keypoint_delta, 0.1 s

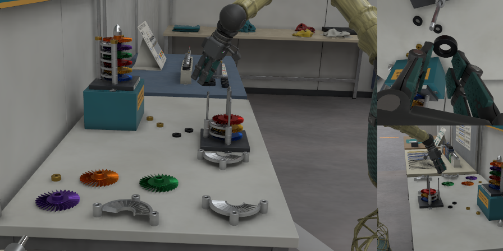R 56 333 1627, -39 89 24, -52 0 -85, 31. Base. Camera 579, 1 30 95, 100 -3 0

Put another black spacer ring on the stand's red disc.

R549490511487500476519501528 B500500500
